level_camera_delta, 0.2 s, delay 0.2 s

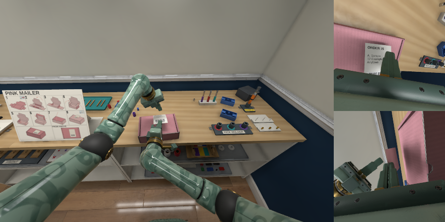R -37 455 389, 11 14 98, 2 99 -15, 0. L -41 429 479, 35 91 23, 92 -38 12, 0. Base. Head -2 43. Camera 592, 0 68 73, 100 0 0

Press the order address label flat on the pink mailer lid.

R506548503500499500501 L498540497500499500500 B500500500 E501500
